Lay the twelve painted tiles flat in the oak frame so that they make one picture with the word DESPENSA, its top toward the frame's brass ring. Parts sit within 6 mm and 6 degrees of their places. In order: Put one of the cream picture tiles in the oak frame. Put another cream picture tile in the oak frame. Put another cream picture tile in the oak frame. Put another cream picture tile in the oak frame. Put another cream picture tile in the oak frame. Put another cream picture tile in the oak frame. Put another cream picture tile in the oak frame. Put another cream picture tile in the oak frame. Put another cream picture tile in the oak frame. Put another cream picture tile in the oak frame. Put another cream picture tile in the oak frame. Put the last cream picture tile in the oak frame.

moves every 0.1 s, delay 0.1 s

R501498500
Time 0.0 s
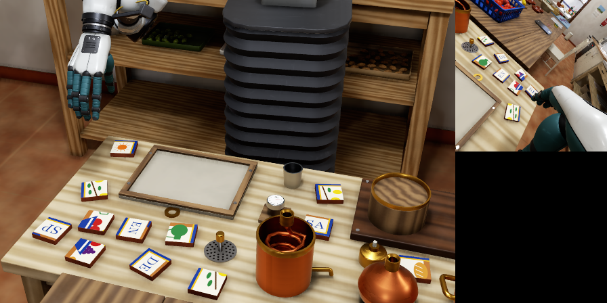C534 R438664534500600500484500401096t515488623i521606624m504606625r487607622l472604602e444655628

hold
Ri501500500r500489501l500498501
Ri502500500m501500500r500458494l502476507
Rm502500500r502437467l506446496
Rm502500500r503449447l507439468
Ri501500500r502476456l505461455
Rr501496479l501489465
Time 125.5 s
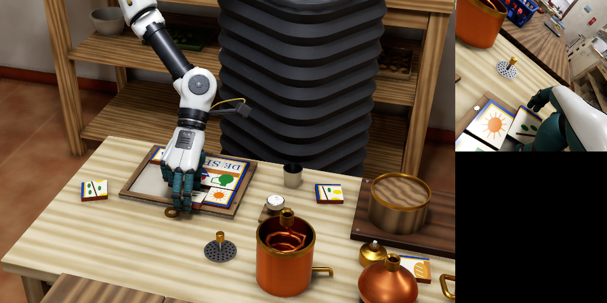C534 R485702502498600495472494404065t515506625i524586626m507586626r490541559l478541554e450610579

R502496498511501497500r500500504l500500503
R503497502r500500502l500500502
R503498505503500500500r500500502
R504499509r500500502
R505499512500500500500r500500502l501500501
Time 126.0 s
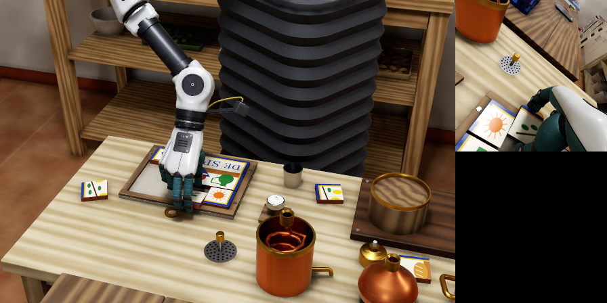C534 R485701502503600509471510405063t515508625i524586626m507586626r490541564l478540558e447605571

R506499513
R505499512
R504499509l500499501
R503499506
R503499503
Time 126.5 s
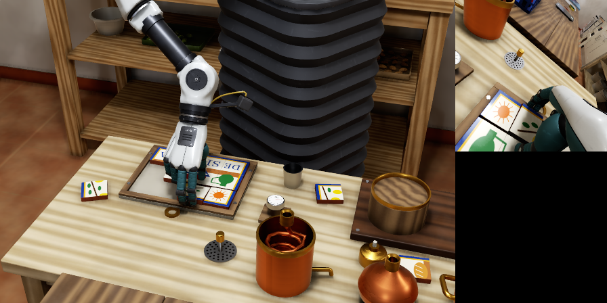C534 R487701508503600509471510405064t515508625i524586626m507586626r490541566l479540559e448606577

hold
hold
hold
R502496499
R503492497500499500500
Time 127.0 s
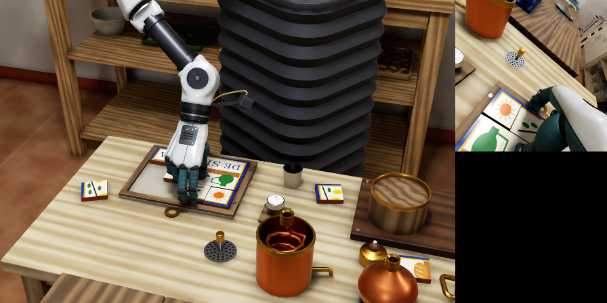C534 R488701509503600509471510405064t515508625i524586626m507586626r490541566l479539560e448607578

R511484492500495500500
R520478487500491500500
R532474482499487501500
R540476479499483501500
R544482477499481500500
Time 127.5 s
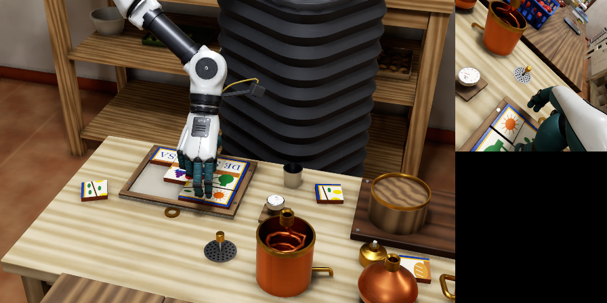C534 R496692503501600509485509402064t515508625i524586626m507586626r490541566l479539560e446603571

R544488477499481500500
R543494478499482500500
R542497478499482500500
R541499478499481500500
R541499478499481500500
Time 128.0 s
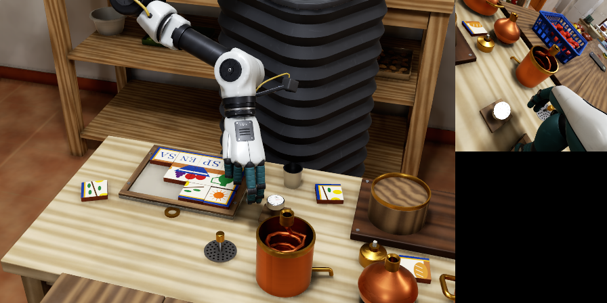C534 R517688492499600507517507402064t515508625i524586626m507586626r490541566l479539560e457619569

R542499477498481499500
R544499476498480499500
R546499475499478499500
R548499474499477500500
R549499473499477500500
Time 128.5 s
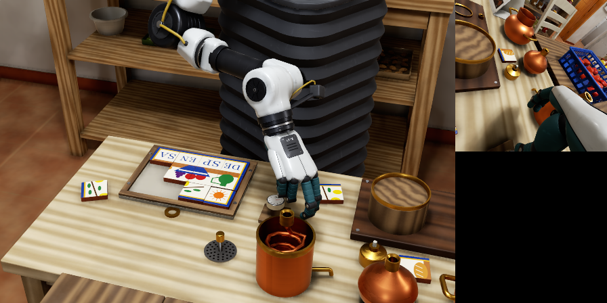C534 R539689480498600505550505414064t515508625i524586626m507586626r490541566l479539560e478635564

R550498473498476499500
R551498472498475499500
R551499472499475499500
R552499471499475499500
R550500472499475499500
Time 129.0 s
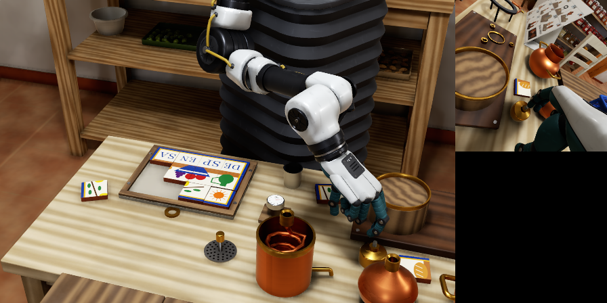C534 R564689466498600502581503442064t515508625i524586626m507586626r490541566l479539560e504642549

R547502475499477498500
R541506478499479498500
R534512481499483499500
R527518485499486499500
R517521491499491499500
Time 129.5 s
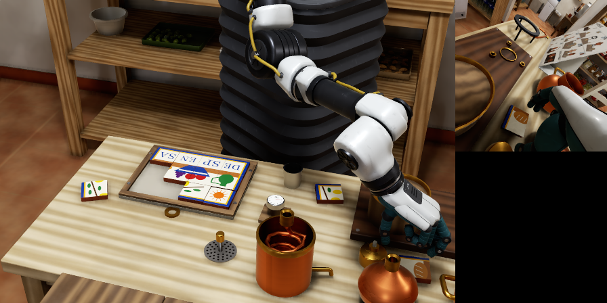C534 R586693454499600501597501474064t515508625i524586626m507586626r490541566l479539560e528635530

R510521496499494500500
R504515499
R502508501
hold
hold
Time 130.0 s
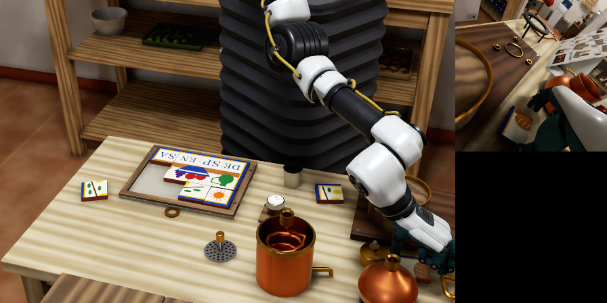C534 R590701451499600500598501482064t515508625i524586626m507586626r490541566l479539560e537629524

hold
R500499501
hold
R500500501
R501501502
R501503502
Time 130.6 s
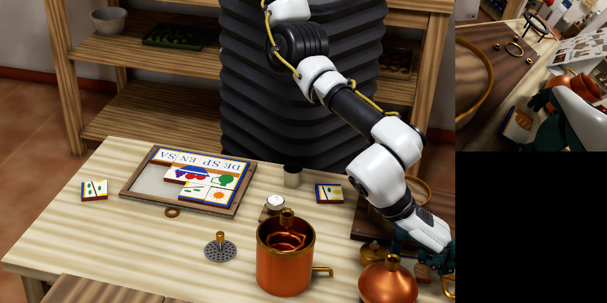C534 R590702451500600500598500482064t515508625i524586626m507586626r490541566l479539560e538629523

R501504502500500499500
R500504501
R499504501
R500503501
R500503502
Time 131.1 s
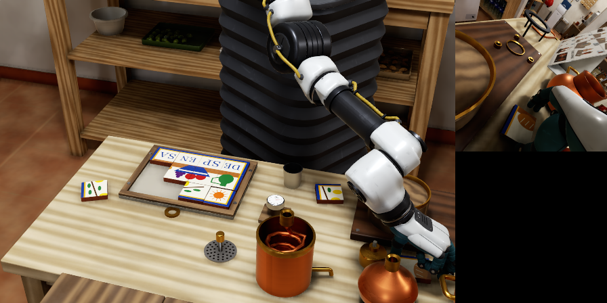C534 R590704451500600500598500482064t515508625i524586626m507586626r490541566l479539560e538628523

hold
hold
Rm500499500
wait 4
R500498502
R499498503
hold
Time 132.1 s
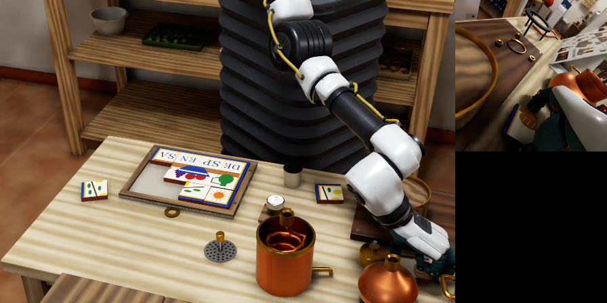C534 R590706452500600500598500482063t515507625i524586626m507585626r490541566l479539560e539628522

hold
hold
R500498500t500504500i500496500m500495500
R501498500
R501498500m500494500
Rt500504500i500496500m500494500
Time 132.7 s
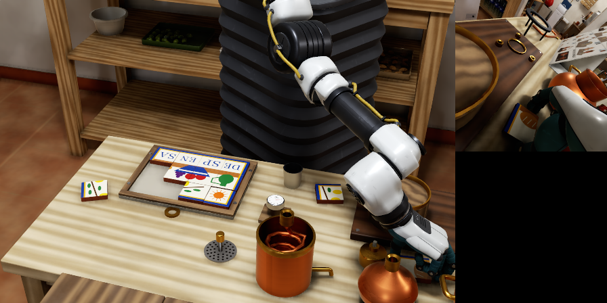C534 R590706452500600500598500481058t515510625i524583626m506582626r490541566l479539560e539628522

Ri500496500m500494500
Rt499499500i500495500m500499500
Ri500495499m500500499
Ri500494500
Rt500502500i500499500m500498499
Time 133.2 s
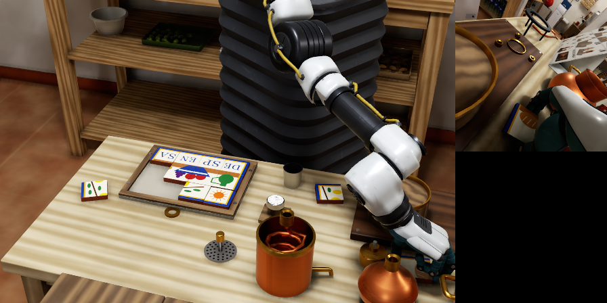C534 R590706452500600500598500482053t515510625i524578626m506579626r490541566l479539560e539628522

Rt501508500i500499500m500496500r500500498l500500499
R500495501t501513499i499497499m500494499r500500497l501500497
R500491501t501513499i499495499
R500481501i499494499m500493498r500500497l501501497
R499471503i500493499m500492498r500500497l501501497
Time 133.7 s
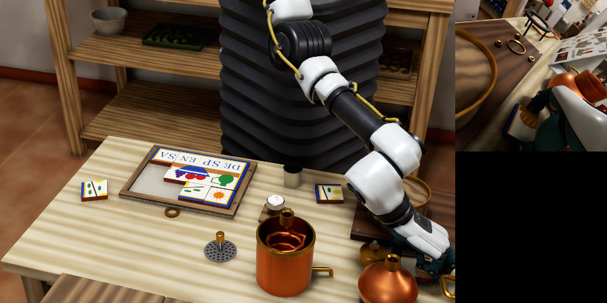C534 R590704451500600500598500482051t515511625i523577625m507577625r490541564l479539557e538628523

R494463506500496500500t501512499
R486461511500491500500r500500497l500500498
R472466519500483500500
R460475527500476501500m499493499r500500497l500500498
R451486533500471501500
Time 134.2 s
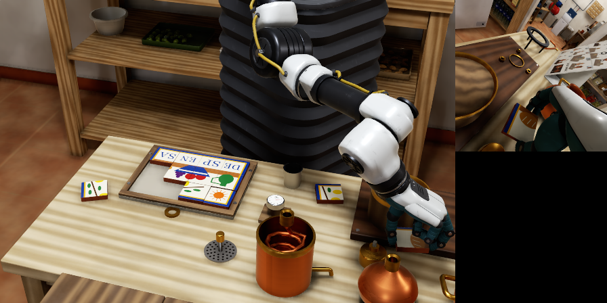C534 R584689455500600500600500493050t516511625i524576625m507577625r491540560l479540554e528633527

R450493535501469500500
R458499530501474500500r499501498l500501499
R470500521501481500500
R483501513501489500500
Rt500513499r500502499l500501499
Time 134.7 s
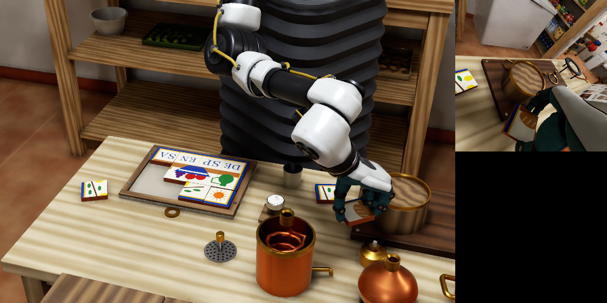C534 R563686469500600499593500537050t516511625i524576625m506577625r490541557l479541552e508634529

R499500502
hold
hold
hold
hold
B497498501
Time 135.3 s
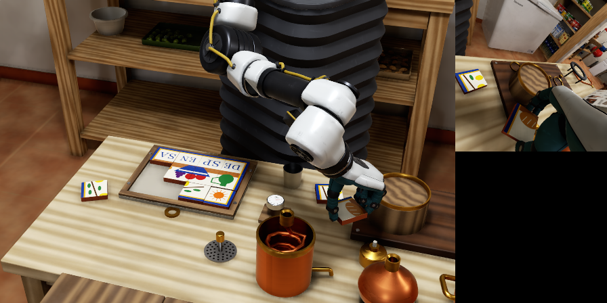C534 R561686471500600500591500540050t516511625i524576625m506577625r490543556l478542551e506634529

B491496502
B484492503
B478489505
B472485507
B466483508
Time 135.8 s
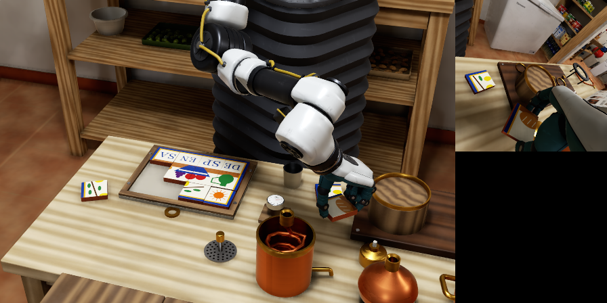C534 R556686474500600500591500541050t516511625i524576625m506577625r490543556l478542551e501634531

B461480508
B458479509
B456477510
B453476511
B452475511
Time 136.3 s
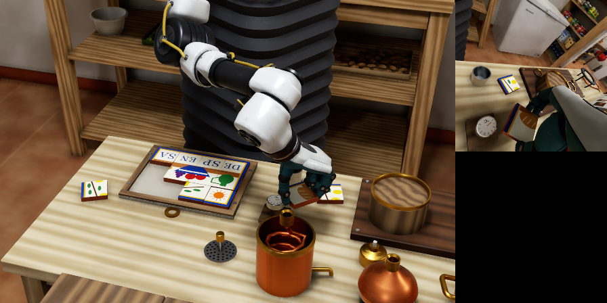C534 R540686483500600500590500544050t516511625i524576625m506577625r490543556l478542551e483634539

B450475511
B450474511
B452475511
B455477511
B458479510
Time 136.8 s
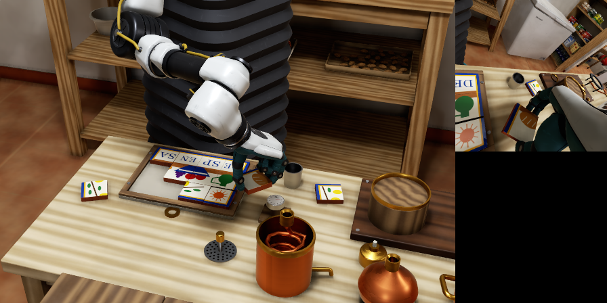C534 R516686495500600500588500548050t516511625i524576625m506577625r490543556l478542551e460634547

Rt499513499i499494500m500493498 B461480509
B467483507
B472485506
B478488505
B483491504
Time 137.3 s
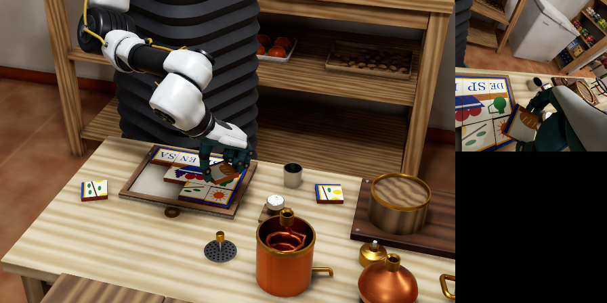C534 R501686502500600500586500550050t515511625i523576626m506577625r490543556l478542551e442634553

B490495502
hold
hold
hold
hold
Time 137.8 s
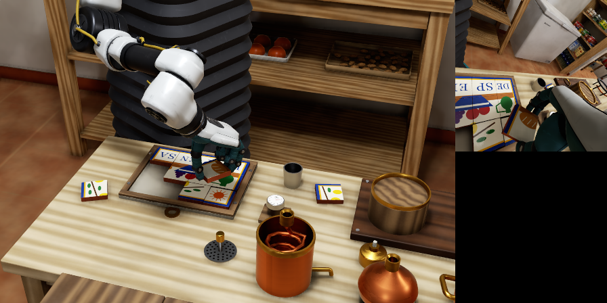C534 R499686503500600500586500551050t515511625i523576626m506577625r490543556l478542551e437634555

hold
hold
hold
hold
hold
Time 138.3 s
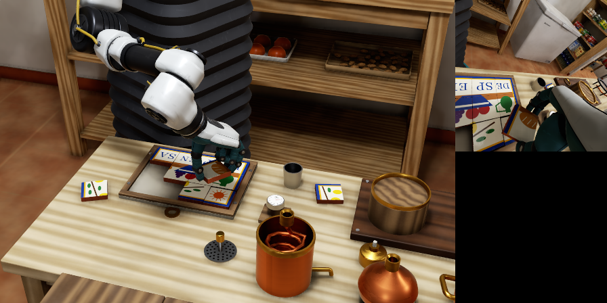C534 R498686503500600500586500551050t515511625i523576626m506577625r490543556l478542551e437634554

R498499502500498500500
R494500505500496500500
R483502511500490500500
R471505519500482500500
R458508526500473500500t501513499
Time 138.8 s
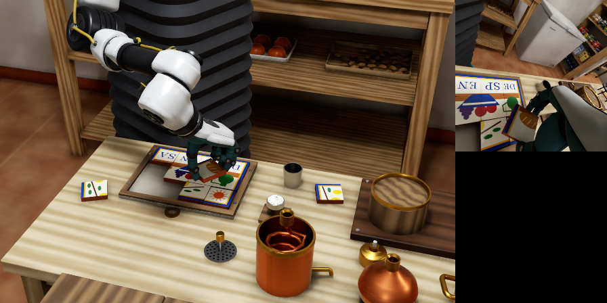C534 R494687506500600500581500559050t514511625i523576626m506577625r490543556l478542551e435634555

R450511531500468500500
R447513532501467500500
R450516531501468501500
R462517524501475501500
R473517518500482501500
